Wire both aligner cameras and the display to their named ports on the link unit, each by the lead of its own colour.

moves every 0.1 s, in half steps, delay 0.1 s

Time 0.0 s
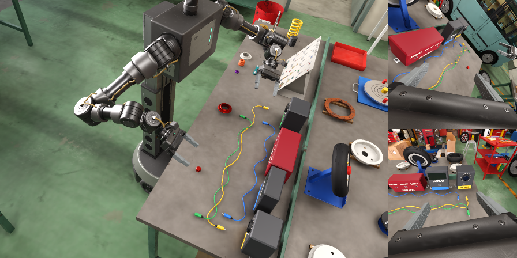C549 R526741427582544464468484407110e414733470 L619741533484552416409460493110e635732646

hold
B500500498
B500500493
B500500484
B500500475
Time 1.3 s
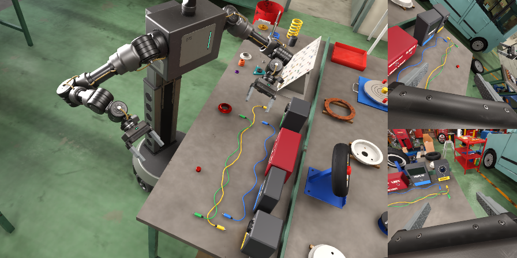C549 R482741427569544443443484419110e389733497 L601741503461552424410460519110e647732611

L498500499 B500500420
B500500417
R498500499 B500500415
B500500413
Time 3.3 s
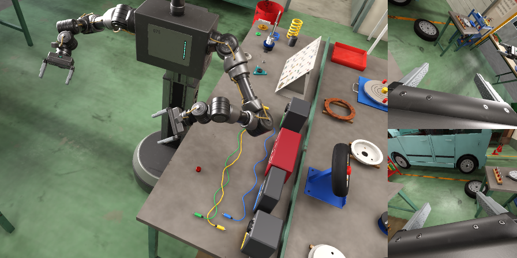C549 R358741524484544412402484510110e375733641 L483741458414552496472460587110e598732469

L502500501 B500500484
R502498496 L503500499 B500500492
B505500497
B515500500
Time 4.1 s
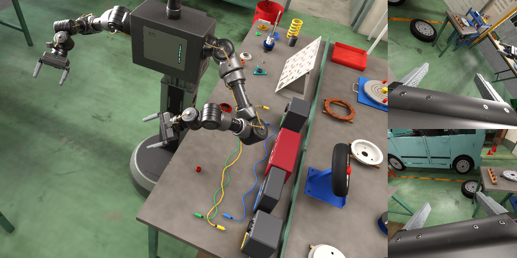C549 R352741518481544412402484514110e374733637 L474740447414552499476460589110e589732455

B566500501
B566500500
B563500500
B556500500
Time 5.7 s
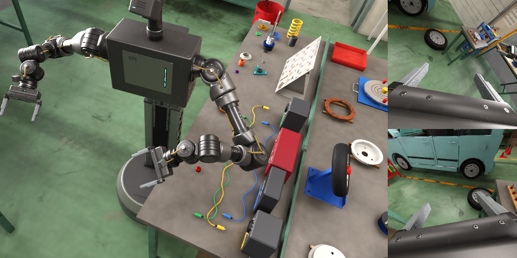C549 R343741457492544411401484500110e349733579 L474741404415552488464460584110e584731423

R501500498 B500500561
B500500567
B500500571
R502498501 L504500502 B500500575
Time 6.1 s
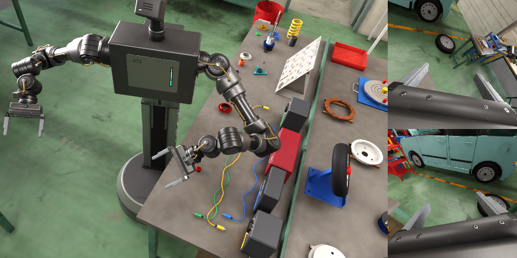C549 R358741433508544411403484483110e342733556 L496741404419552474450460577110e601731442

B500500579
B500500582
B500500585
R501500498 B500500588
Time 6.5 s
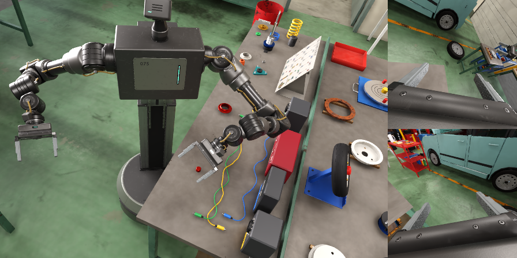C549 R383741408528544415409484461110e340733524 L524741411427552456434460563110e617731470

B500500589
B500500590
B500500589
B500500590
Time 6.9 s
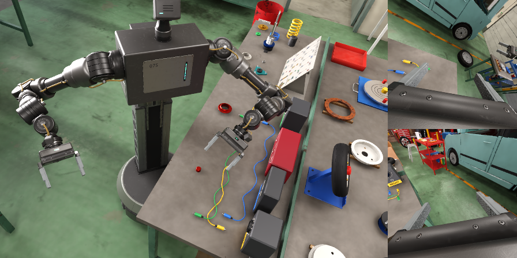C549 R416741387549544425422484440110e345733489 L552741425440552439420460545110e627731506

B500500590
B500500586
B500500585
B500500581
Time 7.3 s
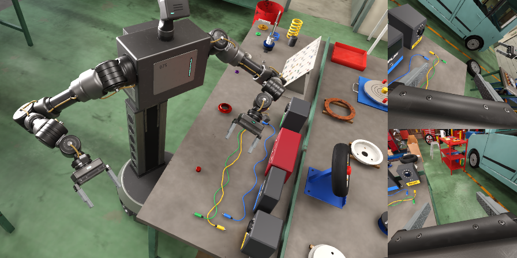C549 R454741375566544439439484422110e360733455 L576741446457552426411460523110e628731543

B500500578
B500500574
R497500501 B500500571
B500500565
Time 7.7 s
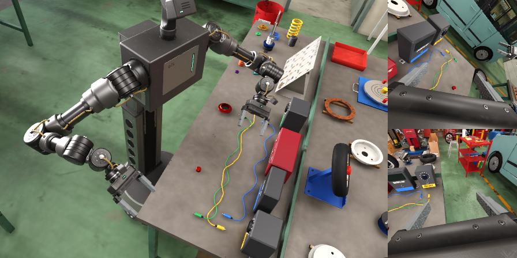C549 R488741372578544455458484411110e379733430 L592741468474552418408460504110e621731575

B500500560
L498500499 B500500553
B500500547
R498500499 B500500540
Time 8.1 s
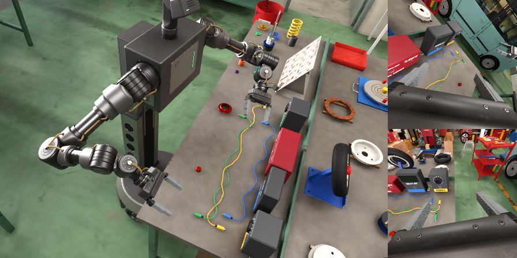C549 R513741375584544469473484405110e397733414 L600741487488552415409460488110e611731599

B500500533
B500500527
R498500499 L499498497 B500500519
B500500512
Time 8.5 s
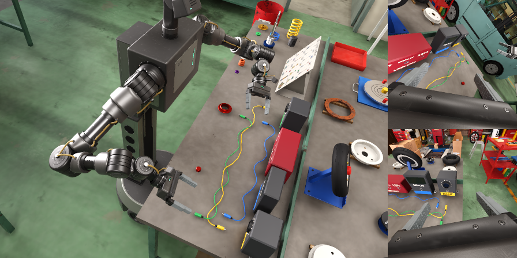C549 R527741379587544476482484403110e409733406 L603741498496552414411460480110e603732611

R496500498
hold
hold
L500500500
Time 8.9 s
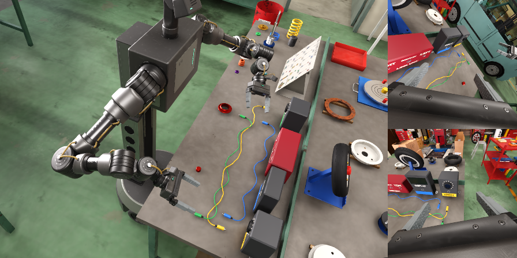C549 R529741379587544478483484403110e412733404 L603741500497552414411460479110e601731614

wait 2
R507506494509504499493 L502504505502494512496
R514516487520512500472 L502510510502486525486
R529532473539524501500 L507522518505474548500
R540544463552534501469 L510530526507462569488
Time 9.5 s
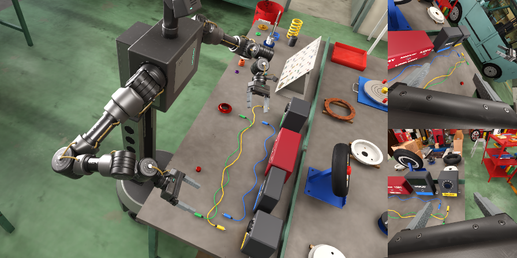C549 R530742378586545477480490403092e413733403 L604741500497552415415454475097e601732614

R548552455561542500500 L514536532511454581500
R549554458564546499480 L514538534514452584490
R546550470565548502500 L512536533514452584500
R542548483566550504495 L511536535514452584489
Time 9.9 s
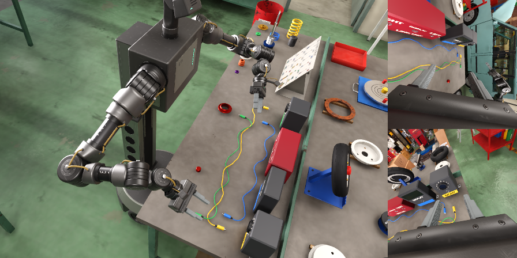C549 R539752370580555475455526414048e423728392 L606748506494555417458423452075e598733619

R538542499562548507500 L513532532513454575500
R534538506560548508497 L513532532515454572491
R528532510554548510500e583482459 L511530529515456567500
R525532513549548512500e591522476 L510530526515458565500
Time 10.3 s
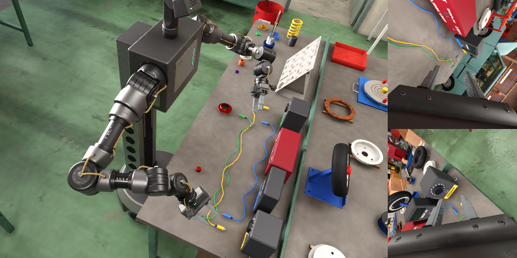C549 R547761369569569477431553452040e437718379 L608755512490558419520422441055e596733623

R527530518547548512500 L510530526517458562492
R531534524551554513500e607524485 L516532529522454564500
R534534528552562516500e613500481 L523538534527448568494
R535534530550568520497e616480478 L529542534533444569500e516480494
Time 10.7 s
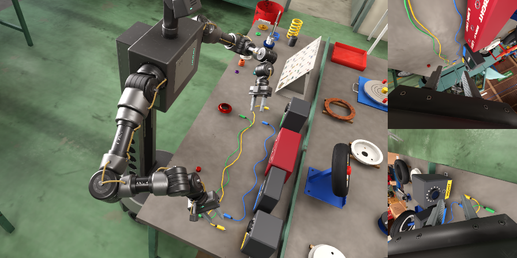C549 R552767372555581481417556498040e455723375 L611761518487562423568449447047e594733625

R534534532547572522500e615462480 L531544535539442567497e527462494
R531532533542570523500e607448483 L534542537543440558500e538442492
R530532532538570523500e602442490 L537542536545440552500e540434487
R528534532535574526500e606446498 L541544537550438546500e546430474
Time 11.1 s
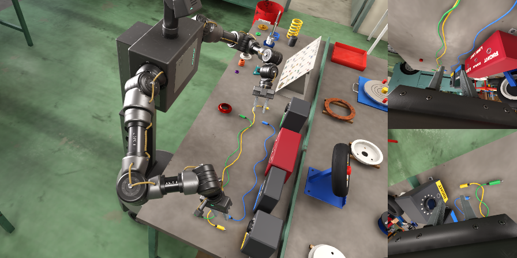C549 R559774378535593488423536553037e477716372 L617770525485573434597498475038e599727624

R528536532531576529500e607456509 L544546539552436540500e550426460
R530542532526578531500e611466520 L550548541557432535500e549430447
R531544533521576531500e609476530 L551550539557430529500e546436435
R531548533517578531500e612484539 L551554539558430523500e542442422
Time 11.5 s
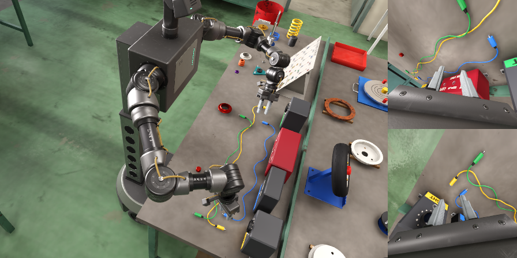C549 R564782385513599497457508590037e499707373 L625779533485589456593527523038e608713617

R527552533512578533500e611488550 L549558538556430516500e538448412
R525556533507572534500e612492559 L546564539553432510500e531460407
R526558531504566532500e609500571 L543568536549434504500e524482404
R523554523500556526500e595510572 L535566530539446500500e514502417
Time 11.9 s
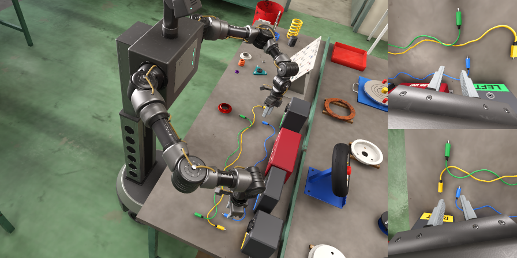C549 R570792391490599506508495600037e521705383 L635790540487598485566520572038e616703600

R517544516498542521500e574516567 L524556521529462497500e506512431
R509530510499526513500e549514547 L513540514519476497500e503512453
R502516505499512506500e524510526 L504520506509488499500
R499506502e509500508 L501508503
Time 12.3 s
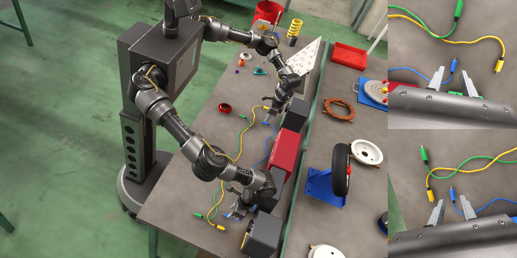C549 R574801395477597510539499592037e537707396 L641802545489599504541501591038e618704586

hold
hold
hold
R498514499500502500487 L500512500501502498486
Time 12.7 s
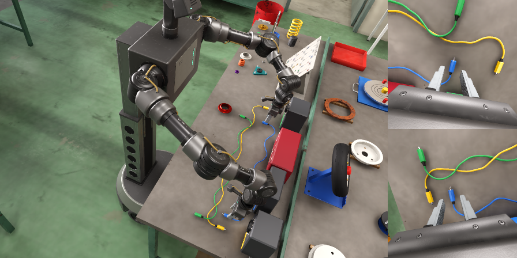C549 R574802395476597511541500591037e538707397 L642803545489599505540500592038e618704584

R496528498e505508509 L500526500
R494542499e508512512 L498540499500504500500
R496544500e505514513 L500546500
R495536502 L499536502
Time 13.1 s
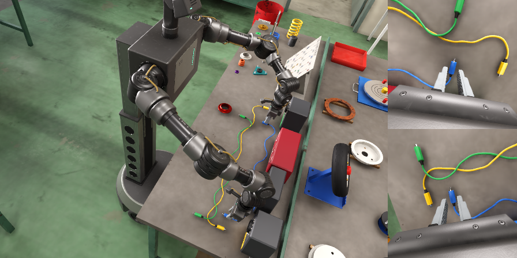C549 R574807395476597511541500591024e539709398 L642807545489599505541500591024e617707583

R497520501 L499520502
R498508499 L500508500
hold
R500500500 L500500500
